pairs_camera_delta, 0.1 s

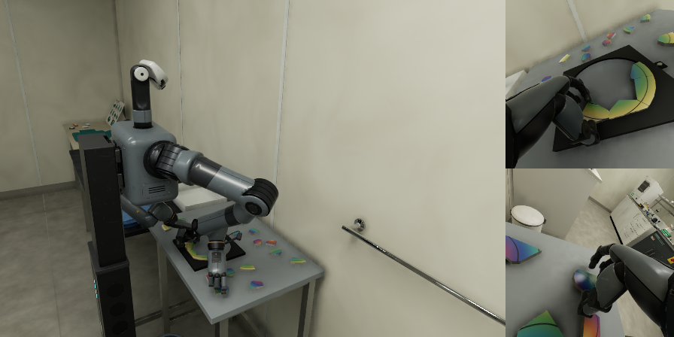R -120 438 1231, -4 94 34, 8 34 -94, 29, tips 17 15 108, 27 77 109, 6 44 75, -13 40 66. L -284 342 1487, 12 98 16, -73 19 -65, 22, tips 16 -20 108, 26 -72 110, 6 -45 64, -14 -43 56. Base. Camera 854, 4 -94 -34

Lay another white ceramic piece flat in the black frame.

R: position x=-1 y=+2 z=+0 grip=+1 thumb thumb_x=+0 thumb_y=+0 thumb_z=+0 middle middle_x=+0 middle_y=+0 middle_z=+0 ring ring_x=+0 ring_y=+0 ring_z=+0 | L: position x=+0 y=+1 z=+0 rotation rx=+0.1 ry=+0.1 rz=+0.1 grip=-15 thumb thumb_x=+4 thumb_y=-20 thumb_z=-7 index index_x=-2 index_y=+19 index_z=-9 middle middle_x=+0 middle_y=+0 middle_z=+0 ring ring_x=+0 ring_y=+0 ring_z=+0 | base forward=+0 left=+0 turn_left=+0.0
